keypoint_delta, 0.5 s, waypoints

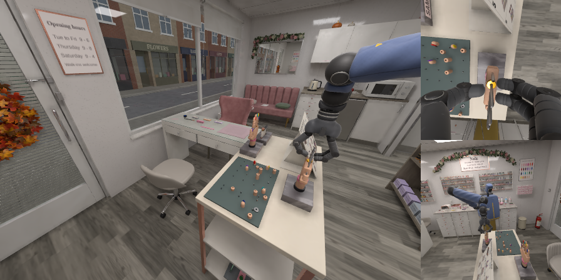R 435 355 504, 0 100 0, 83 0 -55, 19, tips 0 -22 159, 15 20 160, -15 19 160. Camera 1412, 0 47 88, 100 1 0

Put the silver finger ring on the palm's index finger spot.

R490380495503500498495501502t500501500i500500500m500500500
